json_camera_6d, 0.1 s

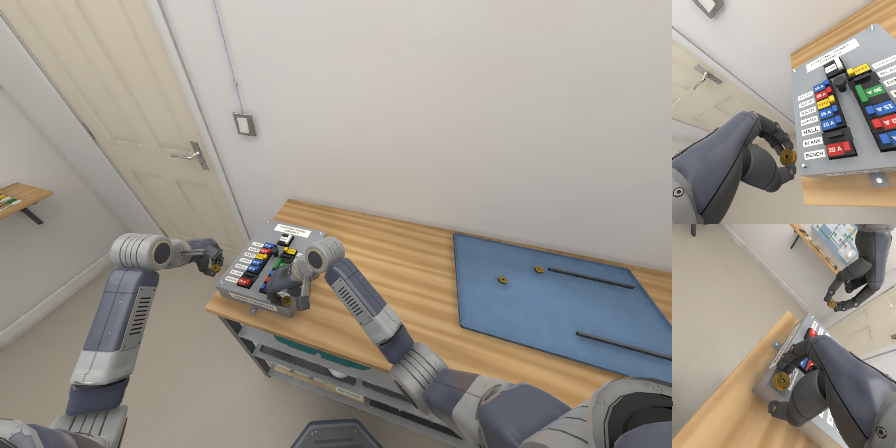R -139 216 633, -1 74 68, -99 -11 11, 45, tips 12 13 124, 23 73 127, 6 73 125, -10 40 65, -21 39 59. L -347 125 640, 0 73 68, 4 68 -73, 17, tips 14 -31 124, 24 -63 125, 6 -63 126, -10 -43 56, -22 -42 51. Base. Head -3 43. Camera 672, 0 -73 -68
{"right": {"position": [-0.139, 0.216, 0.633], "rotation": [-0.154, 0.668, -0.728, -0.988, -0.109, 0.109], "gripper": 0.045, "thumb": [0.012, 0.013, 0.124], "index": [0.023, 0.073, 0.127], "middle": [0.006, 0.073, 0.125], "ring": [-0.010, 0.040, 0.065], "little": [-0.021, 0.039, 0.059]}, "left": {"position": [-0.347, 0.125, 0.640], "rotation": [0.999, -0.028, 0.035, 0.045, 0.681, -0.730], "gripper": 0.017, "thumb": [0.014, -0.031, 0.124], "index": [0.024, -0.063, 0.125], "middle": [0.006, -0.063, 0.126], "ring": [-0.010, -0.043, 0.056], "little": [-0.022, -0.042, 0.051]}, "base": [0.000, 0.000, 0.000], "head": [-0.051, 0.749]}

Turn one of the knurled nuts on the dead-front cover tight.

{"right": {"position": [-0.141, 0.214, 0.631], "rotation": [-0.161, 0.670, -0.724, -0.987, -0.113, 0.116], "gripper": 0.039, "thumb": [0.015, 0.020, 0.124], "index": [0.024, 0.073, 0.126], "middle": [0.006, 0.072, 0.125], "ring": [-0.010, 0.040, 0.066], "little": [-0.021, 0.039, 0.060]}, "left": {"position": [-0.349, 0.125, 0.640], "rotation": [0.999, -0.029, 0.035, 0.045, 0.681, -0.730], "gripper": 0.002, "thumb": [0.015, -0.042, 0.121], "index": [0.023, -0.056, 0.123], "middle": [0.006, -0.057, 0.124], "ring": [-0.010, -0.042, 0.056], "little": [-0.022, -0.042, 0.051]}, "base": [0.000, 0.000, 0.001], "head": [-0.051, 0.749]}
